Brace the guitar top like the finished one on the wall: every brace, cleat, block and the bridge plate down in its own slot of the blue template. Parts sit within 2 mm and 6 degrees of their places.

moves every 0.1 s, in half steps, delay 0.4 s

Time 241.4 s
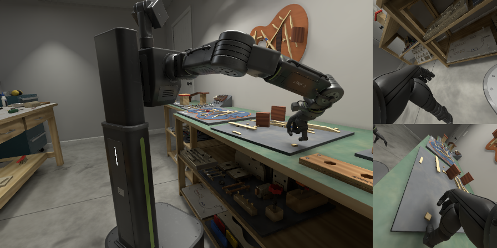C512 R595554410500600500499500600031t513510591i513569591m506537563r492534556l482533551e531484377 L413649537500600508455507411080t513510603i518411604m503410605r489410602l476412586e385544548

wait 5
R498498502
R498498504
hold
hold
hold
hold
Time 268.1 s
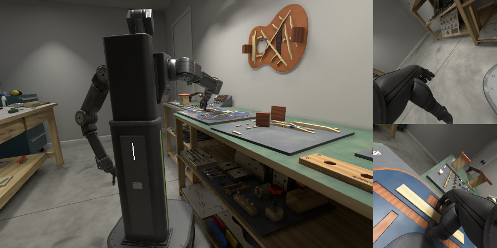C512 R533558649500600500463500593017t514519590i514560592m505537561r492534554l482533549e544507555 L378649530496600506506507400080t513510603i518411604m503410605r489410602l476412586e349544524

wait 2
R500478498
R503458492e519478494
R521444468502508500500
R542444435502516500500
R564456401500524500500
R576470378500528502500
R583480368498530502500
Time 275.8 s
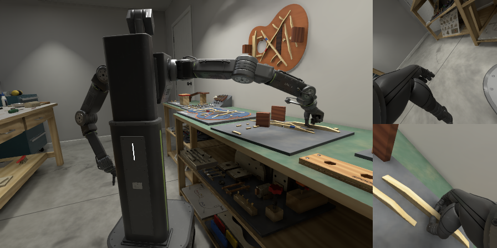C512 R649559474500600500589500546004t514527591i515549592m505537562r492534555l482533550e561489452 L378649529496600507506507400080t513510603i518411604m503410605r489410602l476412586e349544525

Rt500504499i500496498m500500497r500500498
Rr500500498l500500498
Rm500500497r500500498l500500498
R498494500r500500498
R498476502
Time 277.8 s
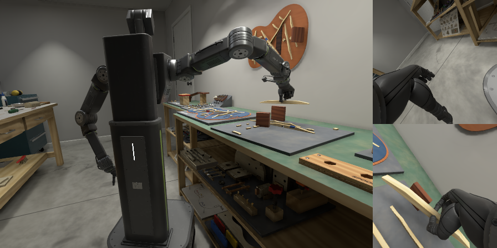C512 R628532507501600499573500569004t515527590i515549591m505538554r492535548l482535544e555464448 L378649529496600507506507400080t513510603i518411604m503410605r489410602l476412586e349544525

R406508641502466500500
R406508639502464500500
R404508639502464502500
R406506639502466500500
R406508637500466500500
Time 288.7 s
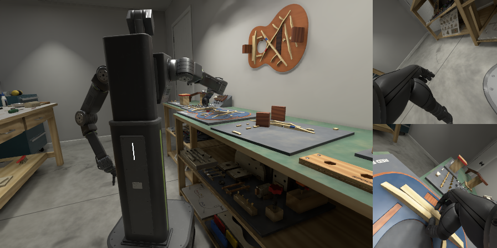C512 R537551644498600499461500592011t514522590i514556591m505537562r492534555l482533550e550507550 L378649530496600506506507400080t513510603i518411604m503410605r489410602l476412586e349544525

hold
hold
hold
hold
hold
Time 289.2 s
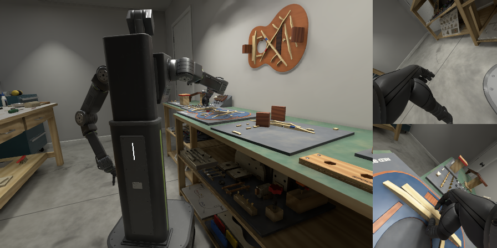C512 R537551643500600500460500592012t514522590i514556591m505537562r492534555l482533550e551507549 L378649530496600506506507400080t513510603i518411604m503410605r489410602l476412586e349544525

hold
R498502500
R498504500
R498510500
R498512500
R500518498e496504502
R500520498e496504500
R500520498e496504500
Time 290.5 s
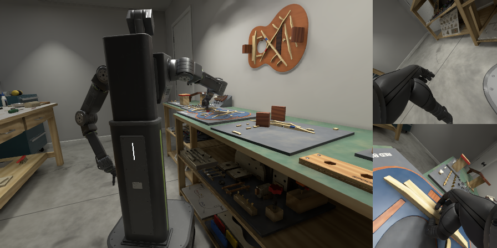C512 R537555644500600500460500592012t514522590i514556591m505537562r492534555l482533550e550508549 L378649530496600506506507400080t513510603i518411604m503410605r489410602l476412586e349544524

Rt500502500i500498500
Rt500505500i500496500
hold
Ri500496500
Rt500502500i500496500
Ri500496500
Rt500502500i500495500
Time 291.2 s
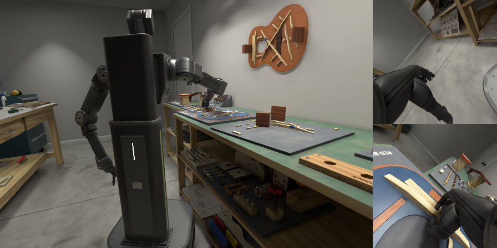C512 R537556644500600500460500592009t514524590i515554591m505537562r492534555l482533550e550509549 L378649530496600506506507400080t513510603i518411604m503410605r489410602l476412586e349544525

Rt500498500i500499500
Rt500501499i500498499m500500499r500500499l500500499
Rt501503498i501497498m500500497r500500497l500500498
Rt501505498i501496498
Rm500500497l501500498
Rm500500497r500500498l501500498
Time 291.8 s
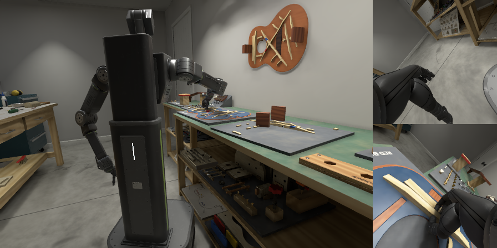C512 R537556644500600500460500592004t514527591i515550592m505537562r492534555l482533550e550509549 L378649530496600506506507400080t513510603i518411604m503410605r489410602l476412586e349544525

Rr500500498
Rm500500497r499500498l500500498
Ri500496498r499500498l500500498
hold
R498492498
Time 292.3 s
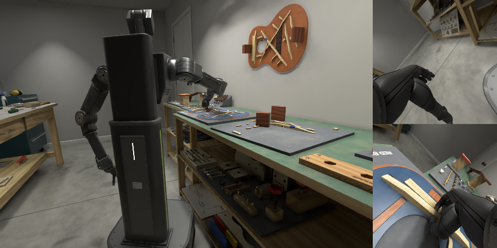C512 R537556644500600500460500592003t515527590i516549591m505537558r492534552l483533547e550509549 L378649530496600506506507400080t513510603i518411604m503410605r489410602l476412586e349544525

R498480498m500500499r500501499l500501499
R498474500502502500500
R498476502502506500500
R498490502
R498506500500504500500
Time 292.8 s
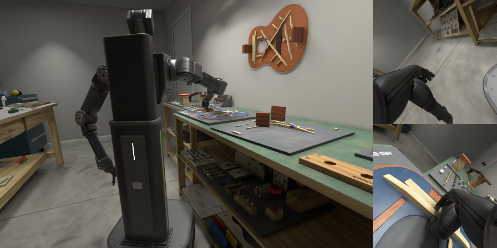C512 R537556644500600500460500592003t515527590i515549591m506537555r491534550l482533545e550509549 L378649530496600506506507400080t513510603i518411604m503410605r489410602l476412586e349544525

R498514500
R498512498
hold
hold
R500498498
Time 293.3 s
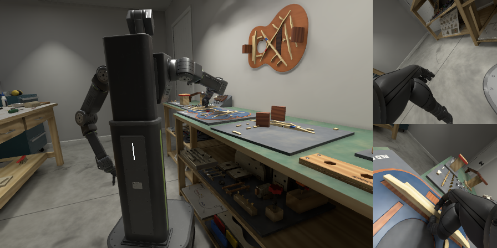C512 R537554644500600500462500593003t515527590i515549591m506537555r491535549l482534544e550508549 L378649530496600506506507400080t513510603i518411604m503410605r489410602l476412586e349544525

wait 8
R498500498500498498500
hold
R498502498502498498500
R498502498
hold
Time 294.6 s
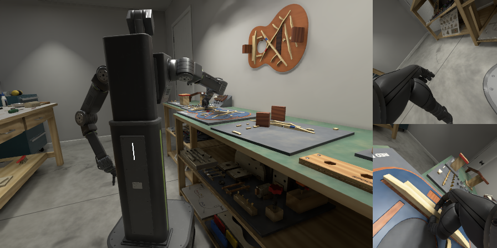C512 R537555644500600500463500593003t515527590i515549591m506537555r491535549l482534544e550508549 L378649530496600506506507400080t513510603i518411604m503410605r489410602l476412586e349544525

hold
R500500498
hold
hold
hold
hold
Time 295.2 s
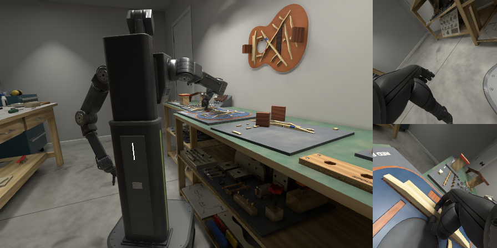C512 R536556644501600501462500592003t515527590i515549591m506537555r491535549l482534544e550509549 L378649530496600506506507400080t513510603i518411604m503410605r489410602l476412586e349544525

hold
hold
hold
R498498496
R498500496
R498504498
R500506498
R500506498
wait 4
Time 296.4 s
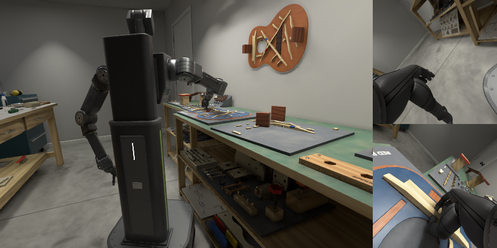C512 R536556644501600501462500592003t515527590i515549591m506537555r491535549l482534544e550509549 L378649530496600506506507400080t513510603i518411604m503410605r489410602l476412586e349544525

hold
hold
R502500498
hold
hold
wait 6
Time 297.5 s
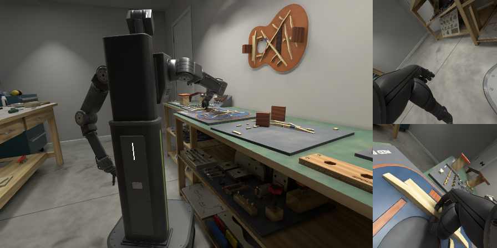C512 R537557644501600501462500592003t515527590i515549591m506537555r491535549l482534544e550509549 L378649530496600506506507400080t513510603i518411604m503410605r489410602l476412586e349544525

hold
Rt500502500i501498499
Rt499500500i500499500
Rt500499500i500501500
Rt500498500i499502500
Rt500497500i499503500
Rt500497500i500503500
Ri500504500m500500502r500500501l500500501
Rm500499504r500499504l500499502
Rm500500505l501498503
Rm500500505r500500503
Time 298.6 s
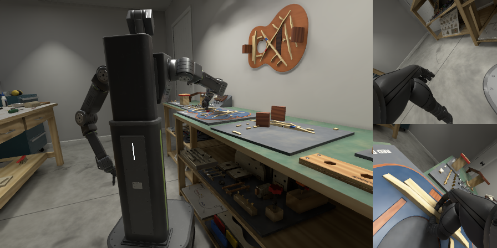C512 R537557644501600501462500592007t515524590i515552591m506537555r491535549l482534544e550509549 L378649530496600506506507400080t513510603i518411604m503410605r489410602l476412586e349544525

Rm500500504r500500503l501499502
Rr500500502
Rl500500501
Rr500500501
Rr500500501l500500501
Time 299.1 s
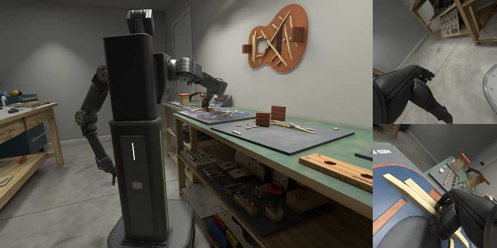C512 R537557644501600501462500592010t515523590i515555591m506537560r492534553l482532547e550509549 L378649530496600506506507400080t513510603i518411604m503410605r489410602l476412586e349544525

hold
Rl500501501
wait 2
R500478498
R504458494500502500500
R530446474500510500500
R561450447500522500500
R591464421500534500500
R610480405500540502500
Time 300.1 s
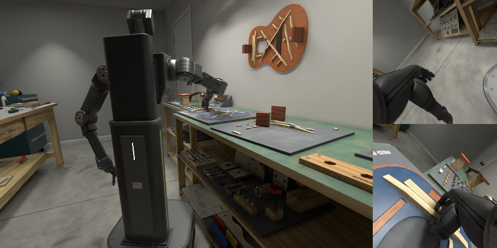C512 R537555644501600501462500592010t515523590i515555591m506536562r492534555l482533550e550509549 L378649530496600506506507400080t513510603i518411604m503410605r489410602l476412586e349544525

R619494398500544502500e571476392
R621500396500544500500e561472391
R621502396498546500500e551466394
R621502396498544500500e542460401
R621502396500546500500e534458403
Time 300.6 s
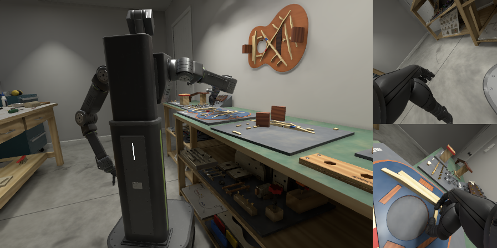C512 R553548631501600501481499598010t515523590i515555591m506536562r492534555l482533550e562506536 L378649529496600506506507400080t513510603i518411604m503410605r489410602l476412586e349544525

R621502396500546500500
R621502396500546500500
R621502396498544500500
R621500396498544500500
R621500396500546500500
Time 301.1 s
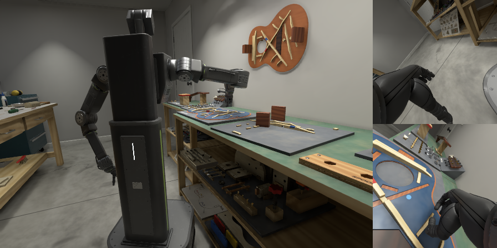C512 R579549609501600501515499599010t515523590i515555591m506536562r492534555l482533550e573498513 L378649530496600506506507400080t513510603i518411604m503410605r489410602l476412586e349544525

R621500396500546500500
R621500394500546500500
R621500394500546500500
R621500396500546500500
R621502396500544498500
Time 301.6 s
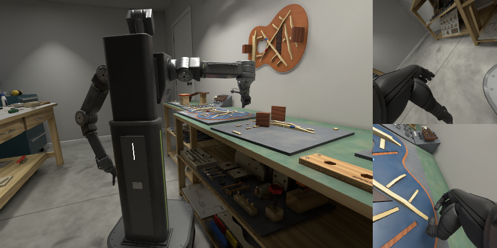C512 R605549587500600500546500589010t515523590i515555591m506536562r492534555l482533550e576489497 L378649530496600506506507400080t513510603i518411604m503410605r489410602l476412586e349544525

R619500400500544498500
R608502407498540498500
R595500416498536498500
R578500430500530500500
R561500445500524500500
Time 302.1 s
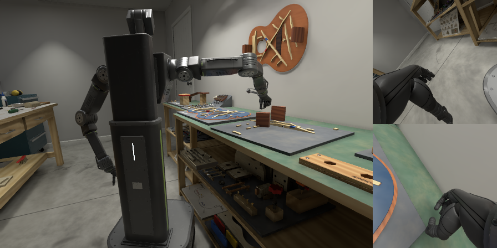C512 R631550565500600501573500568010t515523590i515555591m506536562r492534555l482533550e576482489 L378649530496600507506507400080t513510603i518411604m503410605r489410602l476412586e349544525

R537500467500516500500
hold
hold
hold
hold
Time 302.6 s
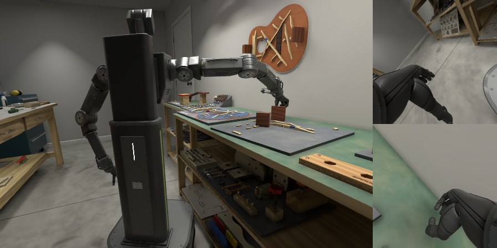C512 R649551549500600501587500550010t515523590i515555591m506536562r492534555l482533550e576483490 L378649529496600507506507400080t513510603i518411604m503410605r489410602l476412586e349544525

hold
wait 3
B497498495
B488492482
R498498498 B475485465
B464479450
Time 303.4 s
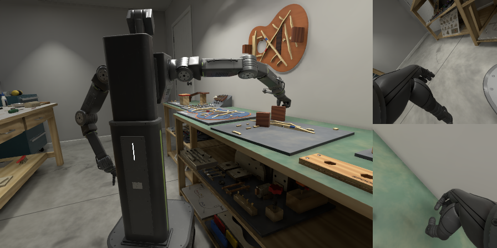C512 R651551548500600500588500548010t515523590i515555591m506536562r492534555l482533550e576484491 L378649530496600506506507400080t513510603i518411604m503410605r489410602l476412586e349544525

B457475441
B456474439
B460477444
B468482455
B480488471
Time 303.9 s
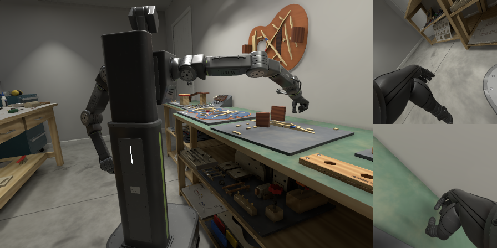C512 R661551510500600500593500537010t515523590i515555591m506536562r492534555l482533550e580484467 L388649524497600507494507400080t513510603i518411604m503410605r489410602l476412586e357544523

B492495488
hold
hold
hold
hold
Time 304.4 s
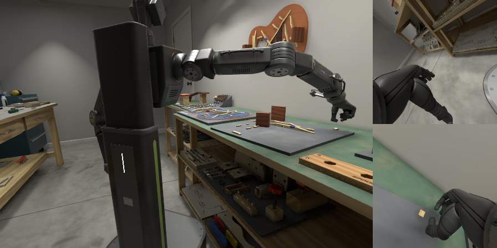C512 R669550454500600501598500521010t515523590i515555591m506536562r492534555l482533550e581484421 L402649514498600508478507403080t513510603i518411604m503410605r489410602l476412586e373544518

hold
hold
hold
R497508508500498500500t499498500i499503500
R497520512
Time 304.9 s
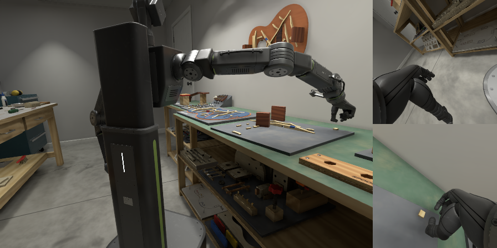C512 R669551455500600500598500521010t515523590i515555591m506536562r492534555l482533550e581484421 L402649514498600507478507403080t513510603i518411604m503410605r489410602l476412586e373544518

R497526516500496500500
R497522514
R497512510
hold
R498500502
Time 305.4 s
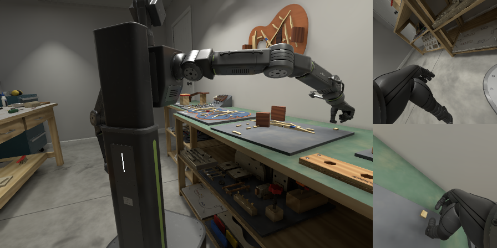C512 R669553456500600501598500522013t514521590i514558591m506536562r492534555l482533550e581485422 L402649514498600507478507403080t513510603i518411604m503410605r489410602l476412586e373544518

hold
hold
hold
hold
hold
hold
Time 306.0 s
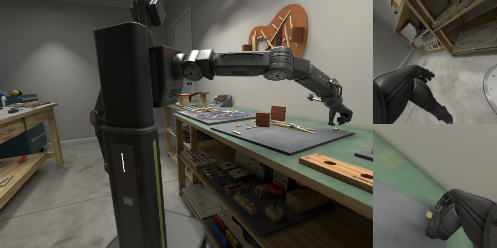C512 R669556458500600500597500523013t514521590i514558591m506536562r492534555l482533550e582487423 L402649514498600507478507403080t513510603i518411604m503410605r489410602l476412586e373544518

R498500500498486500500
R500504502498476498500
R500510502500476498500
R500514500
R498518500
R496520500
R498518500
R498514500
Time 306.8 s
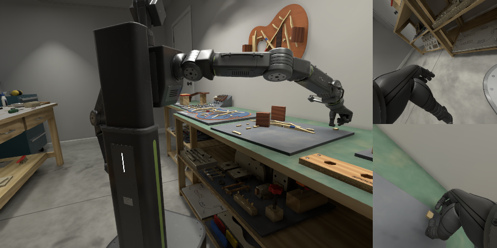C512 R669557458500600500594500533013t514521590i514558591m506536562r492534555l482533550e582488424 L402649514498600507478507403080t513510603i518411604m503410605r489410602l476412586e373544518

hold
hold
hold
Rt501504501i501496501
hold
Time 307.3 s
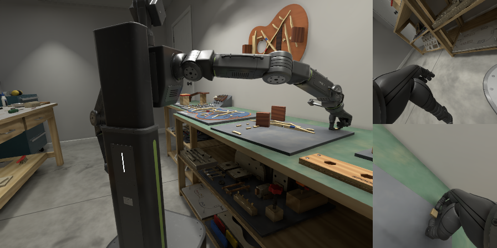C512 R669561458501600500594499534013t514521590i514558591m506536562r492534555l482533550e582491425 L402649514498600507478507403080t513510603i518411604m503410605r489410602l476412586e373544518

Rt501504500
Ri500495500
Rt500502500i500495500
Ri500495500
Rt500502500i501495500
Rt500502500i501495500
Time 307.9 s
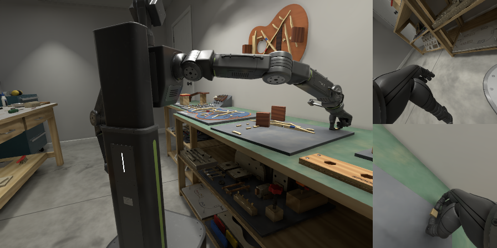C512 R669561458501600500594499534009t514524591i515556592m506536562r492534555l482533550e582491425 L402649514498600507478507403080t513510603i518411604m503410605r489410602l476412586e373544518

Rt500499499i500499499
Rt500501498i500497498m500500499r500500499l500500499
Rt500503498m500500497r500500497l501500498
Ri501496499
Rm500500497l501500498
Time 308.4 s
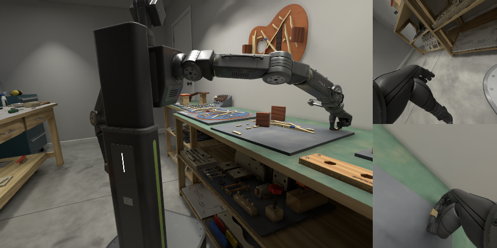C512 R669561458501600500594499534005t515527591i515552592m506536562r492534555l482533550e582491425 L402649514498600507478507403080t513510603i518411604m503410605r489410602l476412586e373544518

Rm500500497r500500498l500500498
Rr500500498
Rt501503499m500500497r500500498l500500498
Rr500500498l500501498
hold
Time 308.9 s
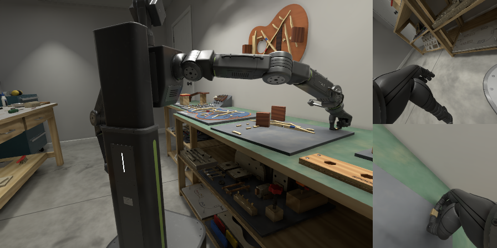C512 R669561458501600500594499534004t514527590i515551591m506536559r492534553l483533548e582491425 L402649514498600507478507403080t513510603i518411604m503410605r489410602l476412586e373544518

R498496500i500496499m500501499r500501498
R498480500
R498456500
R498420500
R492394505
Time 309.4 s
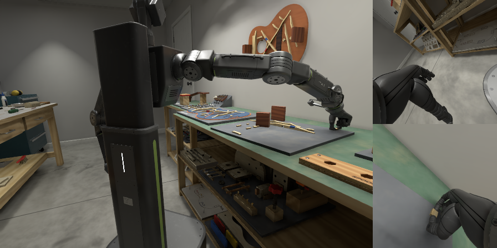C512 R669561458501600500594499534004t515527590i515551591m506536555r492534550l482534545e582491425 L402649514498600507478507403080t513510603i518411604m503410605r489410602l476412586e373544518

R467394531500494500500
R439414563500486500500
R412448591500480500500
R399476606500478500500
R392498613500476502500
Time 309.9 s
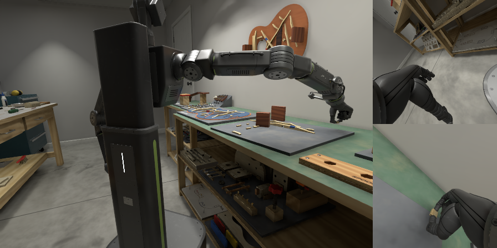C512 R669550459501600500594499534005t515527590i515550591m506537555r492535549l482534544e581485422 L402649514498600507478507403080t513510603i518411604m503410605r489410602l476412586e373544518

R390506615500476502500
R388510617502474502500
R388512617502474502500
R388512617502476502500
R390512615500476502500
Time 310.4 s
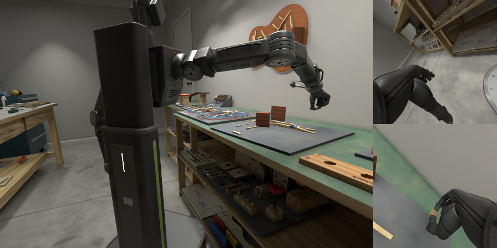C512 R653539476501600499589499546005t515527590i515550591m506537555r492535549l482534544e578476416 L402649514498600507478507403080t513510603i518411604m503410605r489410602l476412586e373544518

R390512615500476500500
R392510615502476500500
R390510615502476500500
R390510613502476500500e512566567
R390510613500474500500e509564579
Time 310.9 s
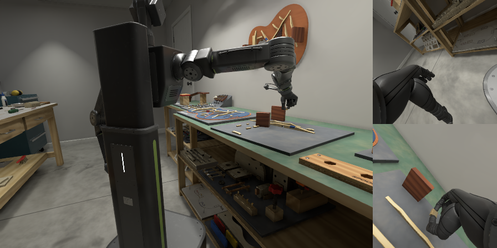C512 R629542501500600499579500561005t515527590i515550591m506537555r492535549l482534544e580481420 L402649514498600507478507403080t513510603i518411604m503410605r489410602l476412586e373544518

R390510613500474500500
R392508615500476500500
R392510613502476500500
R392510613502476500500
R392512611502476500500
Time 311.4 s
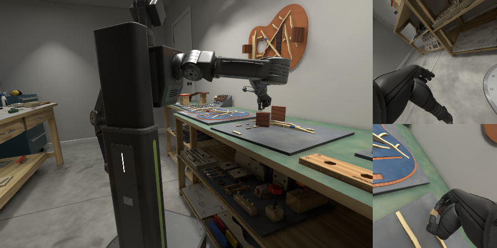C512 R607545526501600499567500574005t515527590i515550591m506537555r492535549l482534544e584495433 L402649514498600507478507403080t513510603i518411604m503410605r489410602l476412586e373544518

R395514606500478500500
R403518598500478500500e469534602
R419526582502482500500
R436534565502486500500
R461538539
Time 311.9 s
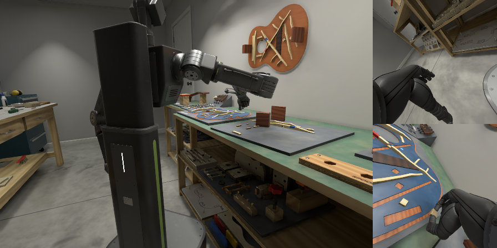C512 R584547550501600499553500585005t515527590i515550591m506537555r492535549l482534544e582508455 L402649514498600507478507403080t513510603i518411604m503410605r489410602l476412586e373544518

R480538518
R494528505500498500500
hold
hold
Ri501496498r500501499l500501499
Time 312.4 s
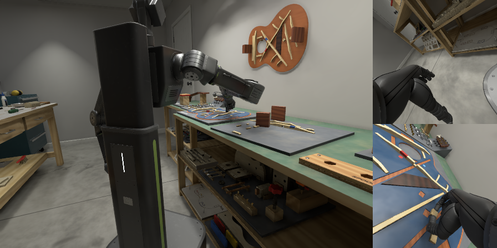C512 R568553567501600499542500591005t515527590i515550591m506537555r492535549l482534544e575515472 L402649514498600507478507403080t513510603i518411604m503410605r489410602l476412586e373544518

hold
hold
hold
hold
R500498496
